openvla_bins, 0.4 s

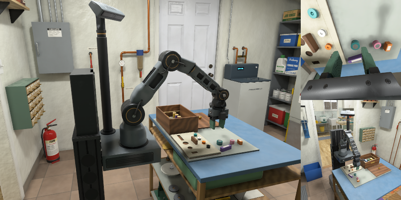R 376 146 1150, 0 96 28, 96 -8 26, 47. Base. Camera 561, -1 -96 -26

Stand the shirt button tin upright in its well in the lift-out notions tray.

139 171 125 124 129 127 127 128 128 128
